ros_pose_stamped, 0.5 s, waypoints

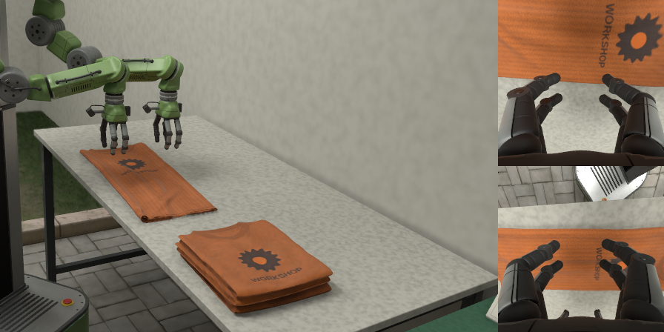R 368 99 134, 0 0 -100, -79 61 0, 62, tips 18 -39 146, 18 39 146, -18 39 147, -18 -39 147. L 484 247 134, 0 0 -100, -79 61 0, 62, tips 19 39 147, 18 -39 146, -18 -39 147, -18 39 146. Base. Camera 1412 -1502 775, -31 89 -34, 93 36 8
right_pose: {position: {x: 0.3676, y: 0.0994, z: 0.1339}, orientation: {x: 0.443, y: -0.897, z: 0.001, w: 0.001}}
right_gripper: {position: 0.0623}
right_thumb: {thumb_x: 0.0182, thumb_y: -0.0391, thumb_z: 0.1464}
right_index: {index_x: 0.0184, index_y: 0.0392, index_z: 0.1464}
right_middle: {middle_x: -0.0184, middle_y: 0.0385, middle_z: 0.1468}
right_ring: {ring_x: -0.0184, ring_y: -0.0388, ring_z: 0.1465}
left_pose: {position: {x: 0.4838, y: 0.2470, z: 0.1342}, orientation: {x: 0.443, y: -0.897, z: 0.003, w: 0.000}}
left_gripper: {position: 0.0619}
left_thumb: {thumb_x: 0.0187, thumb_y: 0.0390, thumb_z: 0.1465}
left_index: {index_x: 0.0184, index_y: -0.0389, index_z: 0.1464}
left_middle: {middle_x: -0.0184, middle_y: -0.0387, middle_z: 0.1465}
left_ring: {ring_x: -0.0184, ring_y: 0.0391, ring_z: 0.1462}
base: {forward: 0.0000, left: 0.0000, turn_left: 0.000}

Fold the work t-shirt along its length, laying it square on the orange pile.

right_pose: {position: {x: 0.3713, y: 0.1166, z: 0.0449}, orientation: {x: 0.443, y: -0.897, z: 0.001, w: 0.001}}
right_thumb: {thumb_x: 0.0182, thumb_y: -0.0392, thumb_z: 0.1467}
right_index: {index_x: 0.0184, index_y: 0.0393, index_z: 0.1463}
right_middle: {middle_x: -0.0184, middle_y: 0.0384, middle_z: 0.1468}
right_ring: {ring_x: -0.0184, ring_y: -0.0382, ring_z: 0.1473}
left_pose: {position: {x: 0.4869, y: 0.2631, z: 0.0458}, orientation: {x: 0.443, y: -0.897, z: 0.002, w: 0.000}}
left_gripper: {position: 0.0624}
left_thumb: {thumb_x: 0.0187, thumb_y: 0.0393, thumb_z: 0.1466}
left_index: {index_x: 0.0184, index_y: -0.0392, index_z: 0.1465}
left_middle: {middle_x: -0.0184, middle_y: -0.0395, middle_z: 0.1465}
left_ring: {ring_x: -0.0184, ring_y: 0.0394, ring_z: 0.1462}
base: {forward: -0.0001, left: 0.0003, turn_left: 0.000}
